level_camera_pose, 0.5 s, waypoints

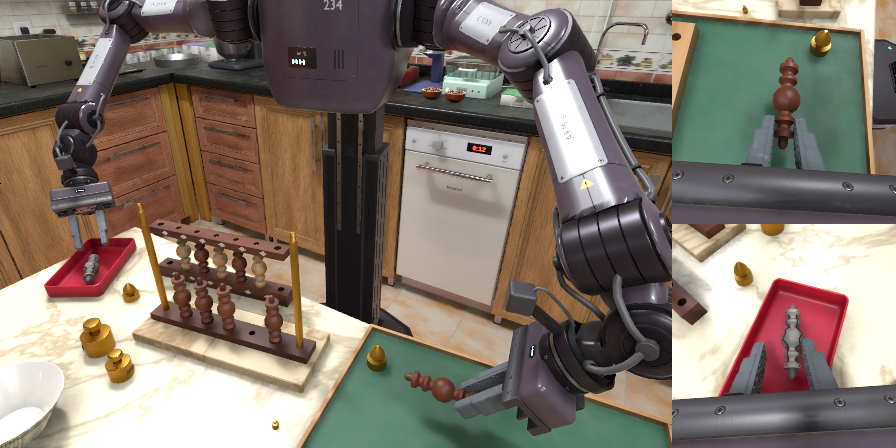R -511 451 745, 30 71 -64, -91 0 -42, 36. L 156 422 334, -56 78 28, 44 0 90, 18. Base. Camera 512, 0 48 87, 100 1 0
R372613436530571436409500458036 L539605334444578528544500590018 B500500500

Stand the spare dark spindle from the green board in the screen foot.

R372612436530570436409500458036 L539604333444578528544500590000
